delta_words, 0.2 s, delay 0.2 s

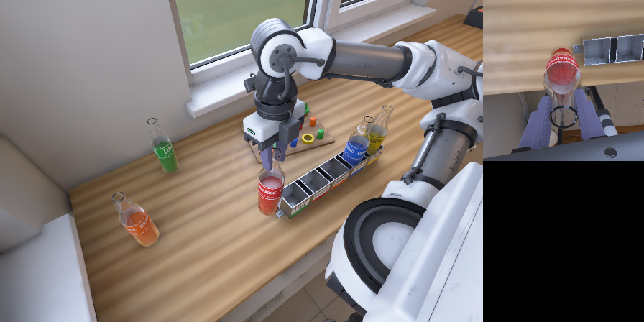R 51 387 333, 4 100 -7, 76 2 65, 28. Base. Camera 661, -3 76 65, 100 4 0

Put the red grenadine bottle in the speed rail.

R right 84 away 59 cw 1 close 28 B500500500
